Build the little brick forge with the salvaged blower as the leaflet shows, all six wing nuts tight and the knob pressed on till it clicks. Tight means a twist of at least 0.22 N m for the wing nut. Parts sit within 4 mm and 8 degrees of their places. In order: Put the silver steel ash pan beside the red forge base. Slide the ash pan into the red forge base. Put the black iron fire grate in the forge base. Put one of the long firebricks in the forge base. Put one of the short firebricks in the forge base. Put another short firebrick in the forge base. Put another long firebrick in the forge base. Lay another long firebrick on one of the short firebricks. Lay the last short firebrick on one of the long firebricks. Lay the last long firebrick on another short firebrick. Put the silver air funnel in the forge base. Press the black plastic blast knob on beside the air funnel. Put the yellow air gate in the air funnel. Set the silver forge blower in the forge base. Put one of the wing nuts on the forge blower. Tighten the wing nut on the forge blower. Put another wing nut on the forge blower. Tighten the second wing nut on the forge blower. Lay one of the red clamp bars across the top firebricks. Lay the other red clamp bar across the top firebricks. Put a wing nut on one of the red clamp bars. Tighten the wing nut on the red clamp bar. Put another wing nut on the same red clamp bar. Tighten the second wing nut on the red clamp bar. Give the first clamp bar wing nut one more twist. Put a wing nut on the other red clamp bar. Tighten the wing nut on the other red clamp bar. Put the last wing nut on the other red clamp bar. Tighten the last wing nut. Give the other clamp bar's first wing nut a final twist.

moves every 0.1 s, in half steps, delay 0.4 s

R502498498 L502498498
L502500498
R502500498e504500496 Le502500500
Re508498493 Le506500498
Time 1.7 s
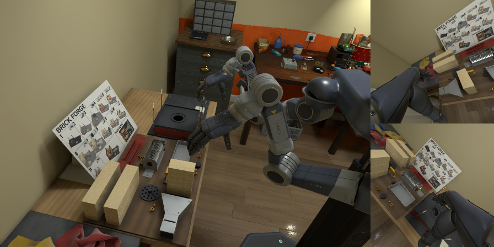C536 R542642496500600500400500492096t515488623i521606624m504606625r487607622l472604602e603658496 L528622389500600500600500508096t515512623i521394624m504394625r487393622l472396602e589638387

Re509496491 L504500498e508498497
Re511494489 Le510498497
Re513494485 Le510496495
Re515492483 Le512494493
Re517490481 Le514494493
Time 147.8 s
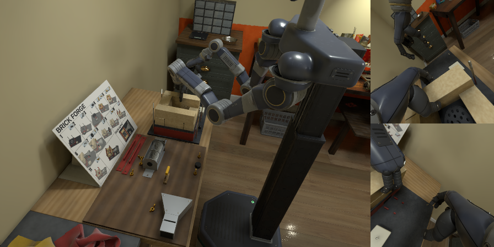C536 R522660582500600500402500521064t515507625i524586625m506586625r490540566l479539559e604653552 L509668541500600498479498402044t515483624i524424625m506424625r490457555l478458551e548636459

Lt501511499i500490500m500490500r500502506l501503503
Lt501507500i500494500m500494500r500501505l500501504
Lt500502501r500502504l501501503
Lt500498501r500501505l501501506
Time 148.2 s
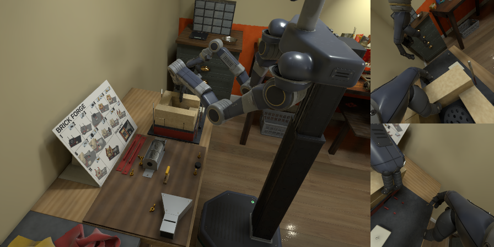C536 R522660582500600500402500521064t515507625i524586625m506586625r490540566l479539559e604654552 L510669540500600498479498402051t514487625i524421626m506421626r490457555l478458551e548636459

Lt500498500
Lr500499503
Lr500500502
Lr500500501
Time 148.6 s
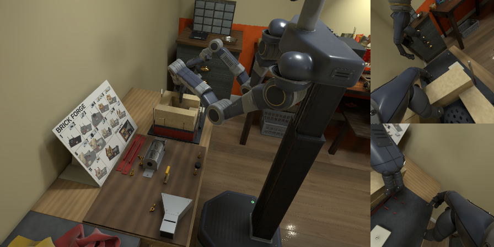C536 R522660582500600500402500521064t515507625i524586625m506586625r490540566l479539559e604654552 L510669540500600498479498402067t515495625i524413626m506413626r490460561l478460555e548636459

hold
R502486498 L502486498
R502466498e496486528 L502460498
R502448496 L502436498
R502438498 L502424496e491476521
R502438498 L502424496
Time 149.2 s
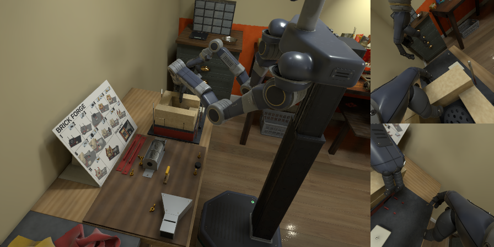C536 R522660582500600500402500521064t515507625i524586625m506586625r490540566l479539559e604653552 L510668540500600498479498402065t515493624i524413626m506413626r490460566l479461559e548636459

R502448496 L502436498
R502464496 L502456498
L502480496
hold
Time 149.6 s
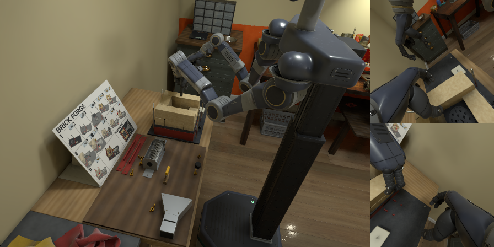C536 R522650582500600501402500521064t515507625i524586625m506586625r490540566l479539559e602650559 L509656540500600498479498402065t515493624i524413626m506413626r490460566l479461559e546633462

R502498498
hold
B500498500
B500490500
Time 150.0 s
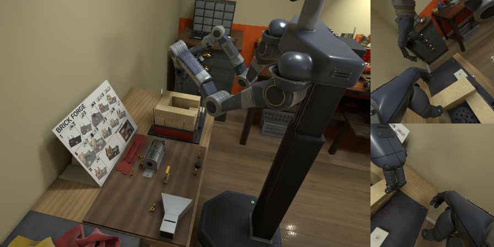C536 R522642582500600501402500521064t515507625i524586625m506586625r490540566l479539559e599646564 L510647540500600498479498402065t515493624i524413626m506413626r490460566l479461559e545629464

B500480500
B500469500
B499460500
B499453500
B500449500
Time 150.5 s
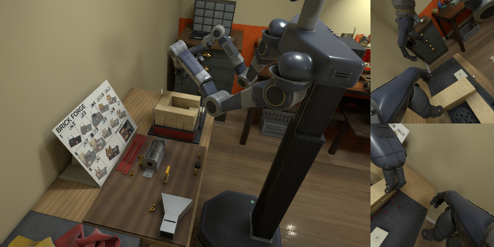C536 R522642583500600501402500521064t515507625i524586625m506586625r490540566l479539559e600646566 L510647541500600498479498402065t515493624i524413626m506413626r490460566l479461559e545629466

B500446500
B499445500
L500498496 B499446499
B500449499
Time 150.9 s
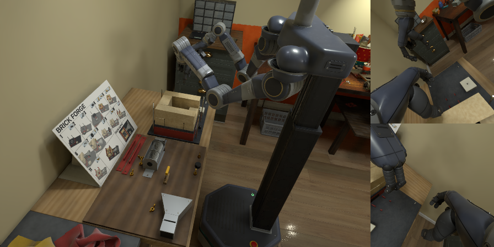C536 R526642600500600501402500521064t515507625i524586625m506586625r490540566l479539559e603646582 L514647558500600498479498402065t515493624i524413626m506413626r490460566l479461559e549629482

B500455500
B499462500
B499471500
B500481500
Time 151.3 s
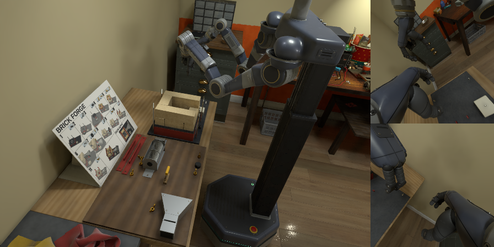C536 R531642624500600500402500521064t515507625i524586625m506586625r490540566l479539559e609646606 L519647582500600498479498402065t515493624i524413626m506413626r490460566l479461559e554629506

B500491500
hold
hold
hold
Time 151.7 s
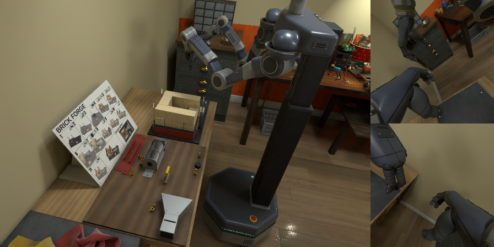C536 R535642641500600500402500521064t515507625i524586625m506586625r490540566l479539559e612646623 L523647599500600498479498402065t515493624i524413626m506413626r490460566l479461559e558629522

hold
hold
hold
hold
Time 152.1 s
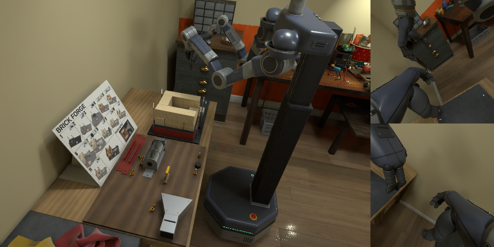C536 R535642642500600501402500521064t515507625i524586625m506586625r490540566l479539559e613646625 L523647600500600498479498402065t515493624i524413626m506413626r490460566l479461559e558629524

hold
hold
L500484476500496502500t500503500i500497500m500497500
L499474450498490502500
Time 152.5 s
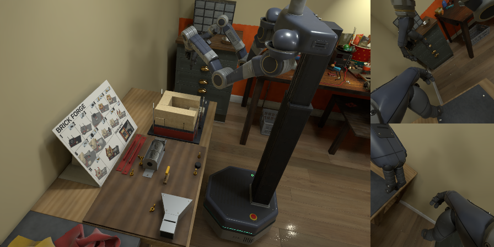C536 R536642643500600500402500521064t515507625i524586625m506586625r490540566l479539559e613646625 L523647601500600498479498402065t515493624i524413626m506413626r490460566l479461559e558629525

L495486422498484504500t500503500m500497500
L493504400498482504500
L493512390496480504500
L491514390496478504500
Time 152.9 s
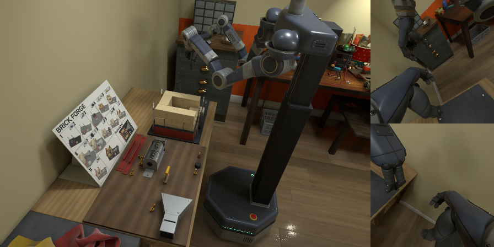C536 R536642642500600500402500521064t515507625i524586625m506586625r490540566l479539559e613646625 L523646599500600498480498402066t515494624i524413626m506413626r490460566l479461559e558630524

L491514392496478504500
L493514394494480504500
L493514392494480504500
L491514392496480504500
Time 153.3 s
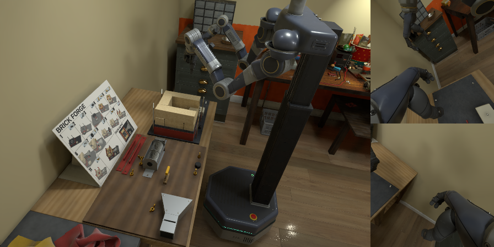C536 R536642642500600500402500521064t515507625i524586625m506586625r490540566l479539559e613646625 L521645579496600496494496400071t515496624i524410626m506410626r490460566l479461559e561640514

L491516392496480504500
L491516392496480504500
L491514392496478504500
L491514392496478504500e528516470
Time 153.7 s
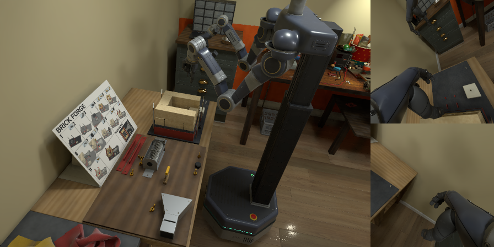C536 R536642642500600500402500521064t515507625i524586625m506586625r490540566l479539559e613646625 L519648556494600493510494401071t515496624i524410626m506410626r490460566l479461559e566649503

L493514392496480504500
L493514392494480504500
L491514392494478504500
L491514394496478506500
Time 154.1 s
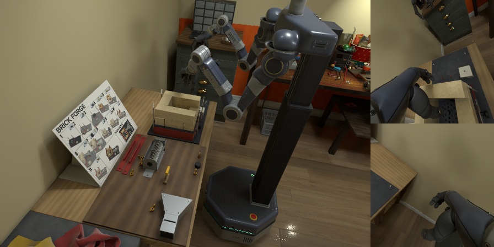C536 R536642642500600500402500521064t515507625i524586625m506586625r490540566l479539559e613646625 L517652532491599490526493404071t515496624i524410626m506410626r490460566l479461559e572655493

L491514394496480506500
L491514394496480504500
L491514394496480504500
L491514394496480506500
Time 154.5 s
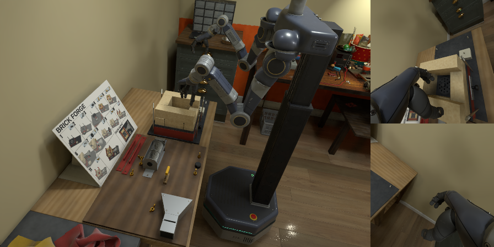C536 R536642642500600500402500521064t515507625i524586625m506586625r490540566l479539559e613646625 L515655509490598486542491410071t515496624i524410626m506410626r490460566l479461559e578658486

L493514392496478506500
L493514392496478504500
L491514394496480504500
L491514394496480504500
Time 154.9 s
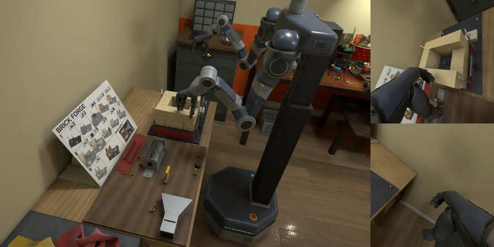C536 R536642642500600500402500521064t515507625i524586625m506586625r490540566l479539559e613646625 L512658485489598482556491417071t515496624i524410626m506410626r490460566l479461559e581659482

L491514394496478506500
L491514394494478506500
L491514394494478504500
L491514396496480504500e463488484
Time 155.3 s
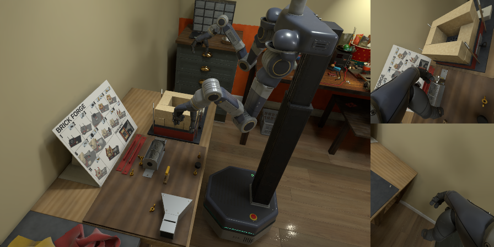C536 R536642642500600500402500521064t515507625i524586625m506586625r490540566l479539559e613646625 L510661462488597478569492428071t515496624i524410626m506410626r490460566l479461559e580659480

L491514394496480506500
L491512394496478506500
L493512394496478506500
L493514394496480506500
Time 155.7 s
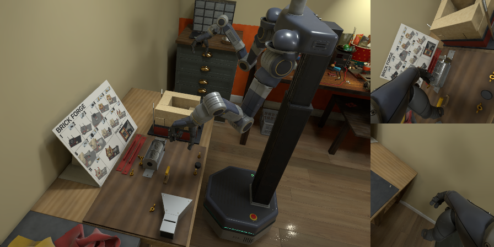C536 R536642642500600500402500521064t515507625i524586625m506586625r490540566l479539559e613646625 L508665438489596474580493440071t515496624i524410626m506410626r490460566l479461559e575657476

L491514396496478504500
L491512396494478504500
L491512394494480506500
L491518398496480506500
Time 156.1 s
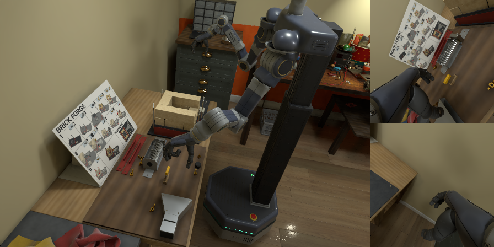C536 R536642642500600500402500521064t515507625i524586625m506586625r490540566l479539559e613646625 L506668415489595470589496454071t515496624i524410626m506410626r490460566l479461559e567654470

L492540414496482506500
L494562434496486504500
L498570464496492502500
L499562490e504506506
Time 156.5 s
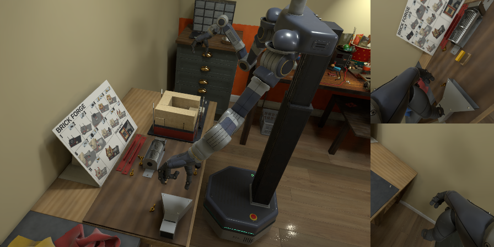C536 R536642642500600500402500521064t515507625i524586625m506586625r490540566l479539559e613646625 L504671391491594466595498468071t515496624i524410626m506410626r490460566l479461559e560649461

L502538502
L500510504
hold
hold
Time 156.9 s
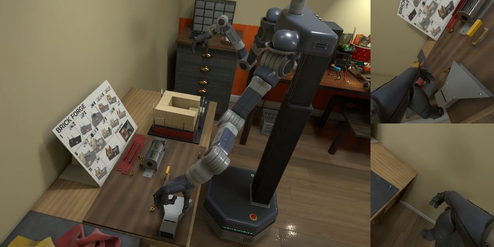C536 R536642642500600501402500521064t515507625i524586625m506586625r490540566l479539559e613646625 L502683376492593464598500479071t515496624i524410626m506410626r490460566l479461559e559646455

hold
hold
L502500502
hold
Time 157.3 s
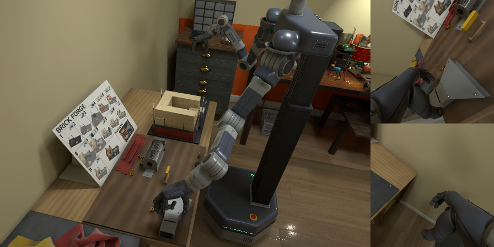C536 R536642642500600501402500521064t515507625i524586625m506586625r490540566l479539559e613646625 L502688376492593463598500479071t515496624i524410626m506410626r490460566l479461559e559647456

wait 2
L502518502
L502536502
L504538502500498500500
L504530502
L502516502
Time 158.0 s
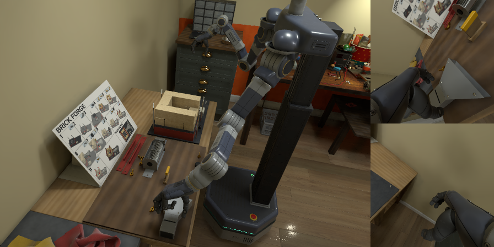C536 R536642642500600501402500521064t515507625i524586625m506586625r490540566l479539559e613646625 L502689376492593463598500479071t515496624i524410626m506410626r490460566l479461559e559647456

hold
hold
Lt500496500i500502500m500504500
Lt500495500i500503500m500505500
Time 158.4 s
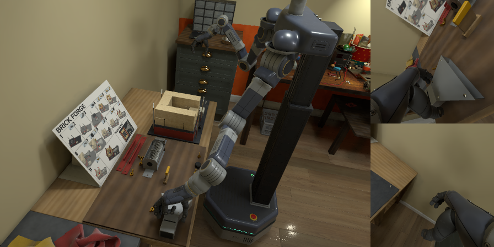C536 R536642642500600501402500521064t515507625i524586625m506586625r490540566l479539559e613646625 L502697377493593463598500479071t515496624i524410626m506410626r490460566l479461559e561648457

Lt500495500
Lt500495500i500503500m500505500
Lt500496500i500503500m500505500
Lt500496500i500504500m500505500
Lt500496500i500504500m500506500
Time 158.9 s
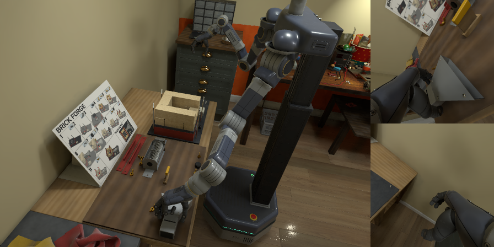C536 R536642642500600501402500521064t515507625i524586625m506586625r490540566l479539559e613646625 L502697377493593463598500479064t515493624i524413626m506414626r490460566l479461559e561648457

Lt500496500i500504500m500506500
Lt500496500i500504500m500506500
Lt500496500i500505500m500500499
Lt500501500i500505500
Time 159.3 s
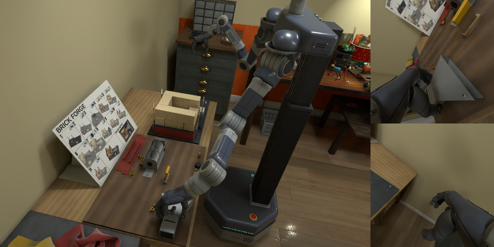C536 R536642642500600501402500521064t515507625i524586625m506586625r490540566l479539559e613646625 L502697377493593463598500479055t515488624i524416626m506419626r490460566l479461559e561648457

Li500505500
Lt500492499i499504499m500505499
Lt502472494i499512498m500514497r500499498l500499498
Lt504456486i498520495m500521494r500500497l501500497
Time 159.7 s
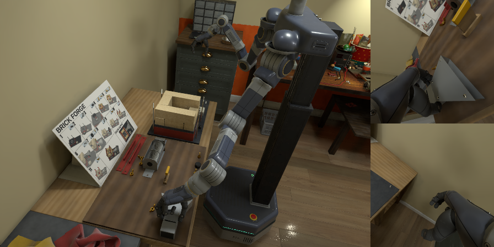C536 R536642642500600501402500521064t515507625i524586625m506586625r490540566l479539559e613646625 L502697377493593463598500479048t515485625i524422626m506422626r490460566l479461559e561648457

L502494500t505453482i498523494m499522492r500500497l501500497
L502464500t505453481i498525493m499524491r500500497l501500497
L502430500r500500497
L500406506r500500497l500500498
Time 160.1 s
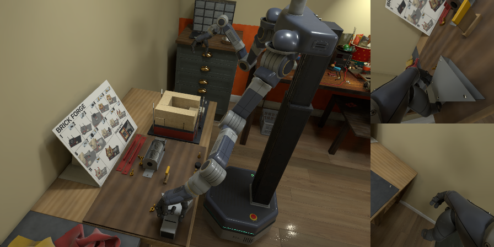C536 R536642642500600501402500521064t515507625i524586625m506586625r490540566l479539559e613646625 L502697377493593463598500479045t515484624i524424625m506424625r490460565l479461558e561648457

L501398520r500500497l500500498
L503404544502500500500
L504420566r500499497l500499498
L506446588e509518549
